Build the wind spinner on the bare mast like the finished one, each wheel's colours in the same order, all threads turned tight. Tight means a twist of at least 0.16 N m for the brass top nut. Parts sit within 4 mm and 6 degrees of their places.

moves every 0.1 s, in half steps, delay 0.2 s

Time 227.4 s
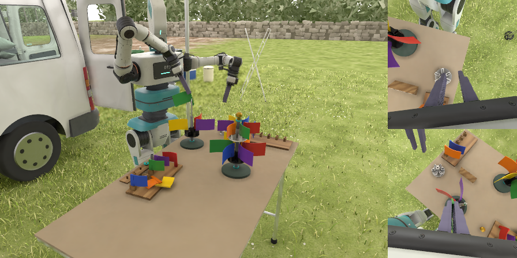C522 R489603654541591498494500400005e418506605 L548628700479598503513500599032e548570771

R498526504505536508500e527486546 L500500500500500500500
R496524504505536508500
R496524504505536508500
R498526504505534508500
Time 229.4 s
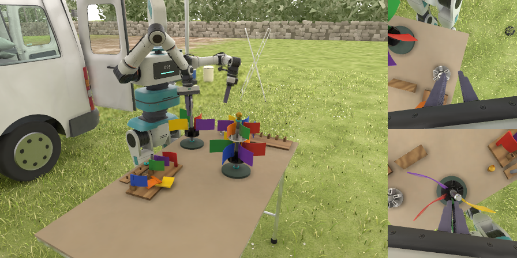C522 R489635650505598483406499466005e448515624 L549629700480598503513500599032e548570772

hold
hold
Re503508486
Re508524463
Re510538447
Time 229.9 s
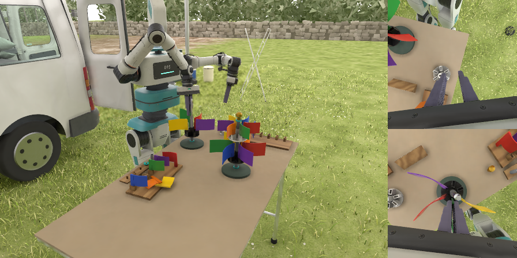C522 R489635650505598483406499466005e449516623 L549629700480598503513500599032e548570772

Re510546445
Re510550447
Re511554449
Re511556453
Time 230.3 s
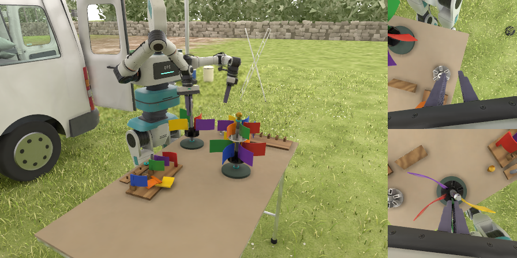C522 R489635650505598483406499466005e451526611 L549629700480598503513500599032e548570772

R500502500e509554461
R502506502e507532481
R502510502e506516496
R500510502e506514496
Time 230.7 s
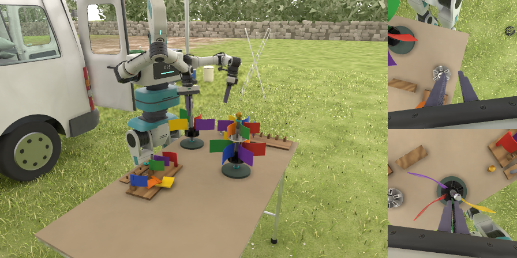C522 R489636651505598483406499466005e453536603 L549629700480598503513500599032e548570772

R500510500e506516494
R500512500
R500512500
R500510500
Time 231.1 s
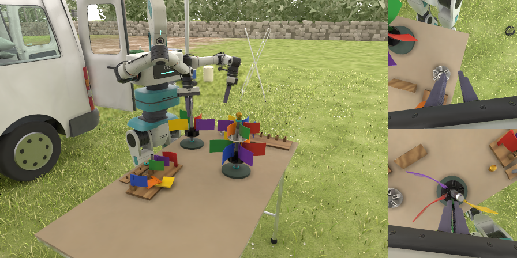C522 R489638651505598483406499466005e454539602 L549629700480598503513500599032e548570772

R500510500
R500512500
R500512500
R500510500
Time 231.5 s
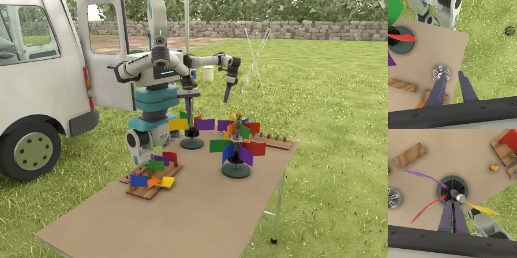C522 R489641651505598483406499466005e455540603 L549629700480598503513500599032e548570772

R500510500
R500510500
R500508500
R500504500
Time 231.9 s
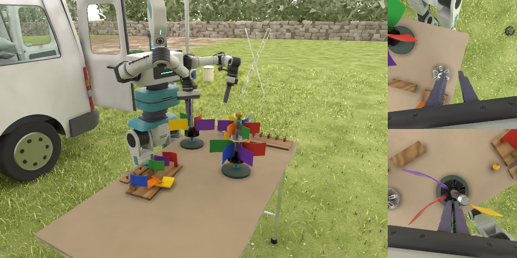C522 R489643651505598483406499466005e455541603 L549629700480598503513500599032e548570772

hold
hold
R500502500500500500515
hold
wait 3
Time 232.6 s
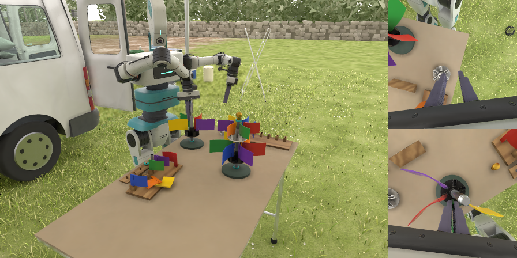C522 R489643651505598483406499466005e456542603 L549629700480598503513500599032e548570772

hold
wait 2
R500476500 L511504491502492496488
R500446500 L525506482504482494500
R500422498500498500500 L534508476503474492500
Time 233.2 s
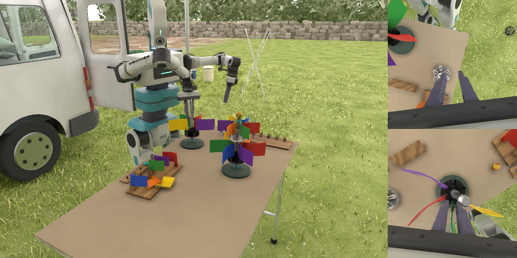C522 R489641651505598483406499466020e455541603 L550629699481598503511499599032e548570771

R500406500 L542508471505470490500
R500398500498496500500 L546508467505468490500
R502396498498494498500 L546510467505466488500
R502396496498492498500 L546510467505466488500
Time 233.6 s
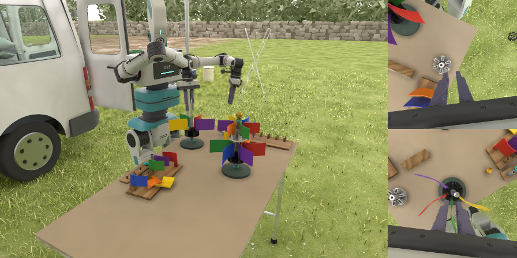C522 R489621651506598483407499464020e448531601 L558631693487599503489495599020e552571764

R503402486498490500500 L546508467505466488500
R507424455498486500500 L546510469505466488500
R511452423498484498500 L548512469505466488500e515496457
R513482403498486498500 L546512467505468488500
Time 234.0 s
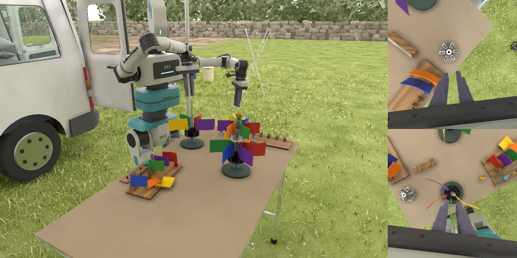C522 R490600646509598482410500457020e440525598 L569633686495600506462493592020e555572755

R515506399496488498500 L546510467505468488500
R515520399496490498500 L546514469505466488500
R513526399498490498500 L546516471505466488500
R507530399498490498500 L544518471505466488500
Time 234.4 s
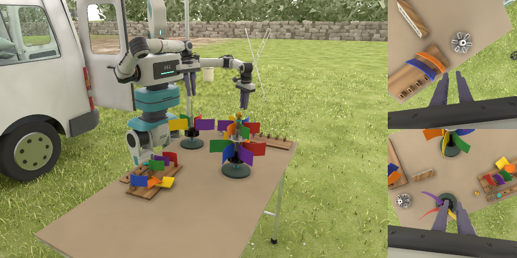C522 R493600624512598481415500448020e429530587 L579636679501600510439493579020e558572745

R499532402496490498500 L544522469507468487500
R491532402496490498500 L544528469505468488500
R481532403496490498500e440528468 L542532471505468488500
R472534408498490498500e432528471 L531540480503478492500
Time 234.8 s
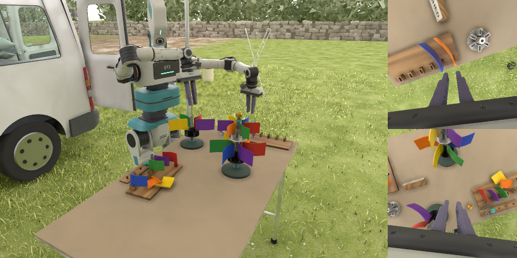C522 R493607602514597481419500441020e418539577 L589641672507599516420496560020e559573732

R464534410498490498500 L517542489502488494500
R456532415496490498500 L508526495500494496500
R448532417496490498500
R443532422498490498500 L500500500
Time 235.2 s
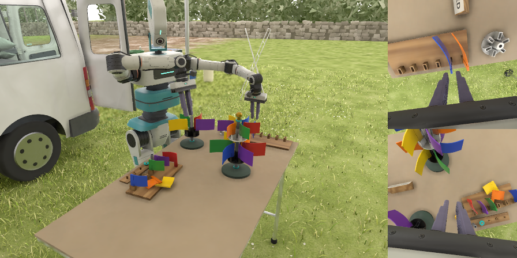C522 R485614582517597481424500435020e402546571 L594649669509598519413498550020e559576725

R439532424498490498500
R435532426498490498500
R431530429498492500500e420524509
R429528433498492500500
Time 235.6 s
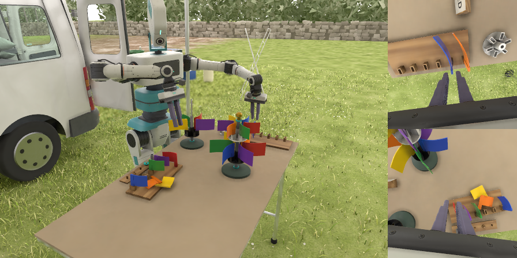C522 R472622565520596481430501429020e383554570 L594649669509598518413499550020e559576726

R433526434498492498500
R444524446498492498500
R461518463498494500500
R481510481
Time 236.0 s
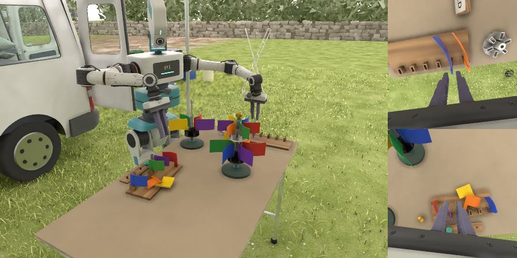C522 R457628551523596481434501425020e368560574 L594649669509598518413499550020e559577726

hold
R500498498
hold
L500504500
L498520498
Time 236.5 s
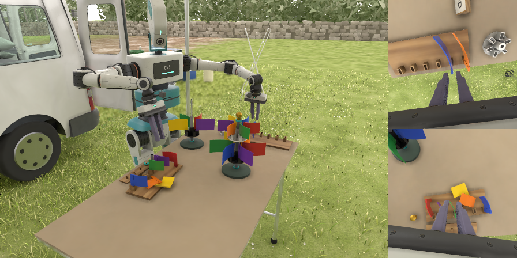C522 R455629548522596481435500424020e366561574 L594649669509598518413499550020e559577726

L498536498
L500542498
L500538500
L500522500
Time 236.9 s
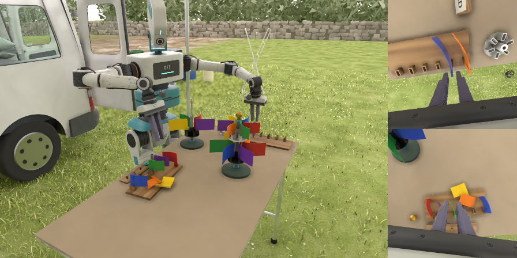C522 R455629548522596481435500424020e366561574 L593654669509598518413498550020e559579725

L500508500500498500500
hold
hold
L500500500500500500480
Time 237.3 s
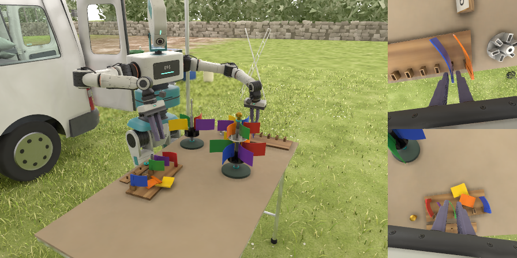C522 R455629548522596481435500424020e366561574 L593658669509598519413498549020e558581724

hold
hold
hold
hold
hold
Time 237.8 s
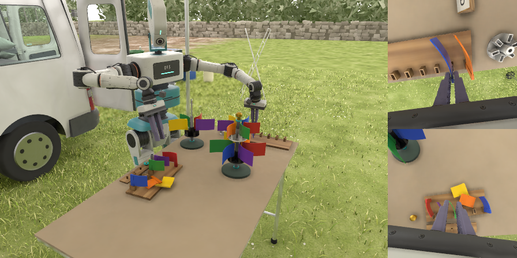C522 R455629548522596481435500424020e366561574 L593658669509598519413498549005e558581724

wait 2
L500474500
L500444500
L500418500500502500500
L500402500500504500500
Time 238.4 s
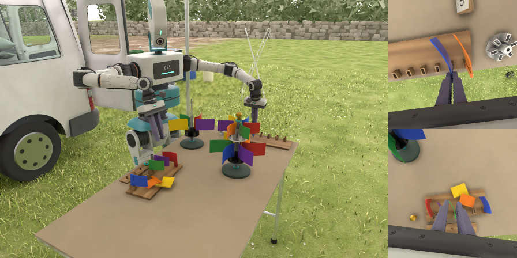C522 R455629548522596481435500424020e366561574 L593652669509598519413498549005e559578725

L500394498500508500500
L500394500500510500500
L500394500500512500500
L500394500500512500500e498448496
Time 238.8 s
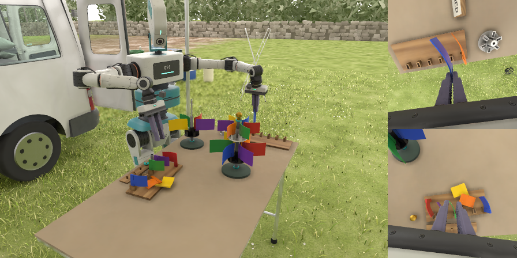C522 R455629548522596481435500424020e366561574 L593633668510598518416499553005e559572726

L500394498500514500500e494432496
L500394498500516500500e490424495
L492396497500518500500e486422495
L478400496500520500500e480422499
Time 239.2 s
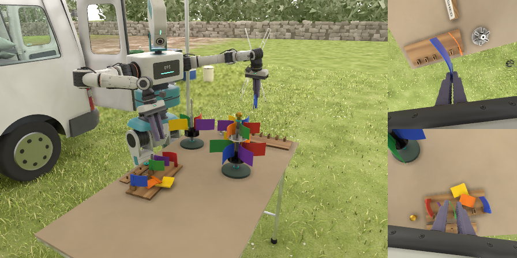C522 R455629548522596481435500424020e366561574 L593606668512598516423499563005e558555726

L457408491500520500500e476424504
L439418486500520500500e472426506
R500500500 L423436483500522500500e471432510
L411452484500522502500e467436512
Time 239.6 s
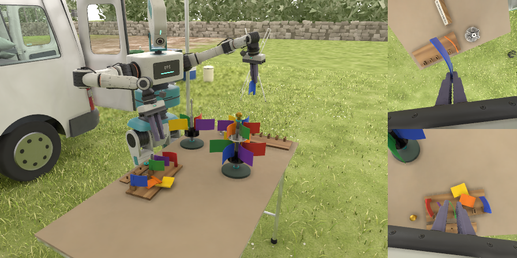C522 R455629548522596481435500424020e366561574 L585585666515598513433500575005e553538727

L403468483500520502500e466440508
L398480481498518502500e472456504
L396490481500516502500
L396496481500516502500
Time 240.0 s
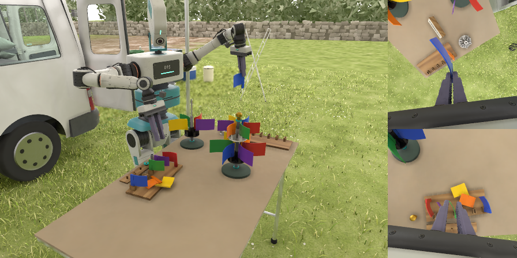C522 R455629548522596481435500424020e366561574 L563577662517598511446500584005e546525729

L396498479500516504500
L396500479498514504500
L394500479498514502500e478474475
L394500479500516502500e474470470
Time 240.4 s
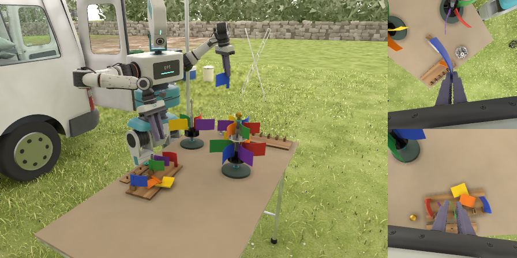C522 R455629548522596481435500424020e366561574 L540577658517598509457500590005e543521725

L394500479500516502500e473474464
L396500479500516502500e471478462
L396502479498516502500e467478458
L396506481498516502500e463478456
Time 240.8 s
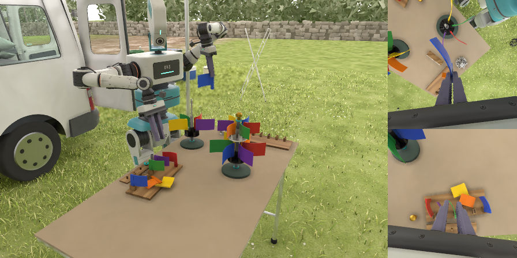C522 R455629548522596481435500424020e366561574 L520577654518598507467500594005e538516720

L396512481500518502500e461482453
L398520481500520502500e460486449
L404534480500520502500e462492446
L411550482498520502500e470506440
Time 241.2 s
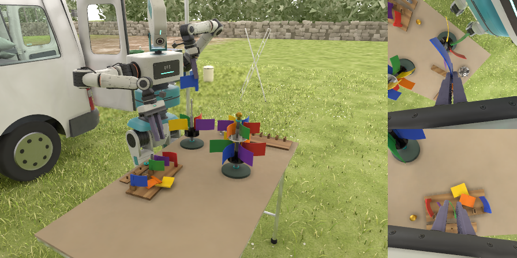C522 R455629548522596481435500424020e366561574 L494579650519598504482499598005e527511707

L427570485498522502500
L445584488500522502500
L469596492500520502500
L488602497498518502500
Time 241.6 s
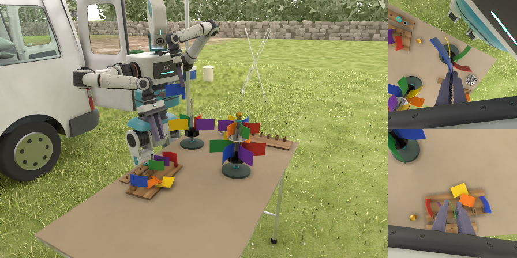C522 R455629548522596481435500424020e366561574 L477594646519598501498499600005e521513693

L502604498498518502500e510534467
L510604497500516502500e508534467
L518602497500514502500
L526596496500510502500
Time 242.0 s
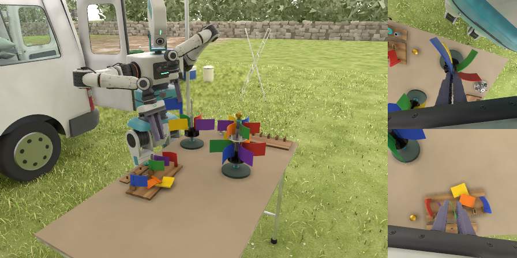C522 R455629548522596481435500424020e366561574 L476618646518598499511499599005e522521684

L540598501502506498500
R504502498 L502500496500500500500
hold
hold
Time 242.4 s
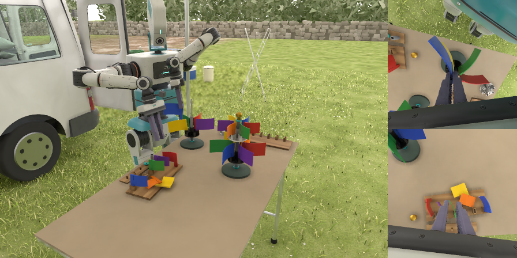C522 R455629548522596481435500424020e366561574 L477621645516599497515501599005e524523684

R500498500
hold
L502500500
L502498500
hold
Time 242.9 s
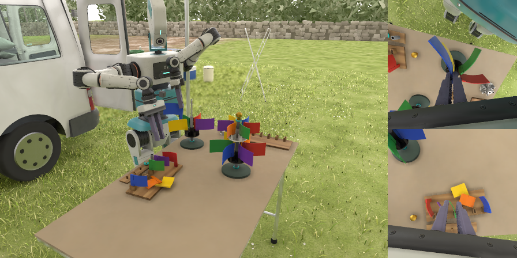C522 R455629548522596481435500424020e366561574 L477621644516599496515501599005e524523684

hold
hold
hold
hold
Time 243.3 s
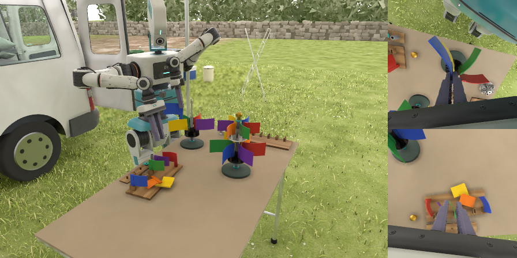C522 R455629548522596481435500424020e366561574 L477621644517599497515501599005e524523684

L504502498500490500500
L508504495500480500500
L510506493502474500500
L514508493502470498500
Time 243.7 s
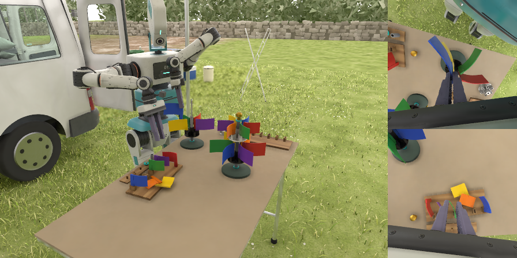C522 R455629548522596481435500424020e366561574 L478621644516599498510501600005e523523684

L518510493500466496500
L520514495500464496500
L518514493502462498500
L512506493502462498500e489496493
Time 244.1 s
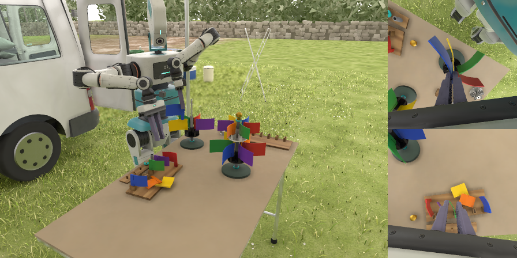C522 R455629548522596481435500424020e366561574 L481622643517598503482500598005e522523682

L512504493500464498500
L511504491500464498500
L514506493500464500500
L514506493500464500500
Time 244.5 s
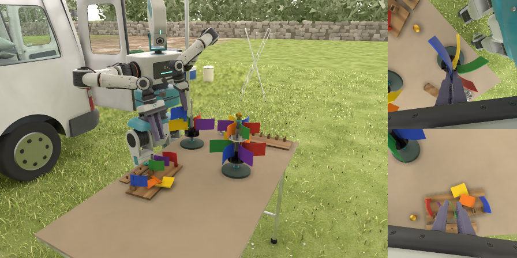C522 R455629548522596481435500424020e366561574 L484623641517598509455499589005e521523681

L514506493502464498500
L511506491502464498500
L511508491500464498500
L512506493500464500500
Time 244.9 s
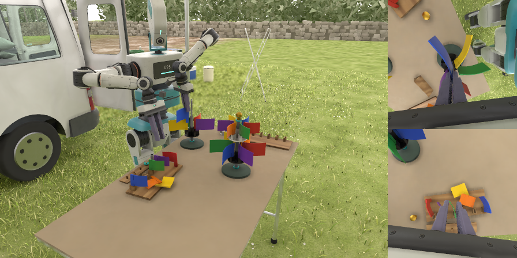C522 R455629548522596481435500424020e366561574 L487625639514598515432499573005e521524680

L512506493502464500500e498502496
L512506493502464498500
L511506491500464498500
L511506491500464500500
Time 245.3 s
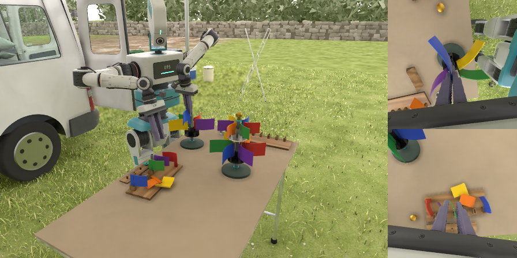C522 R455629548522596481435500424020e366561574 L489626638510598519414499551005e520525679

L512506493502464500500
L511506491502464500500
L509506491502464498500
L509506491500464498500
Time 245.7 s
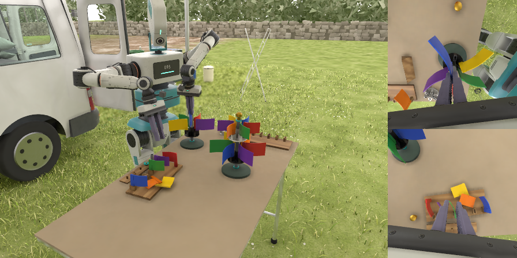C522 R455629548522596481435500424020e366561574 L492628636505597522403499525005e521527678

L509508491500464500500
L512508493502464500500
L512508493502464500500
L510510493500464500500e502500500
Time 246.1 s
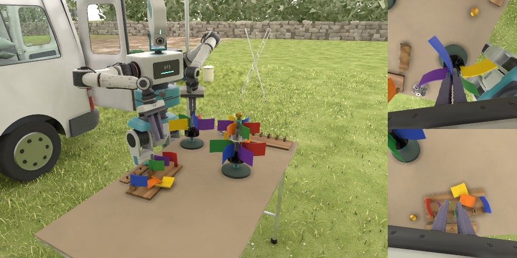C522 R455629548522596481435500424020e366561574 L494629634499597524400499500005e522528678

L508512495500464500500
L506516502502466500500
L501524512500476500500
L495526520500486500500
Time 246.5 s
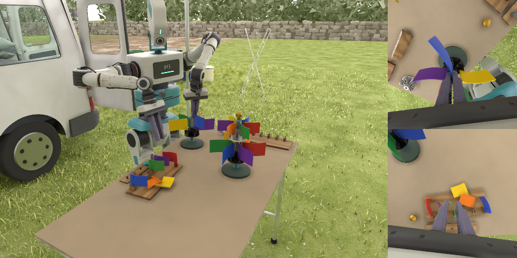C522 R455629548522596481435500424020e366560574 L496632633492597524405500469005e524529678

L495516514
L498506504
hold
hold
